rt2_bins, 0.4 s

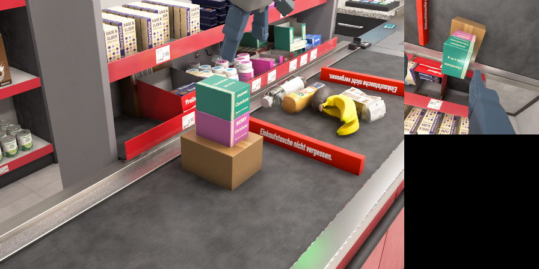R 674 -210 308, 33 0 -95, 0 100 0, 90. Camera 170 485 580, 56 -68 -47, -77 -63 -1

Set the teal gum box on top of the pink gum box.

1 128 128 128 128 128 128 0
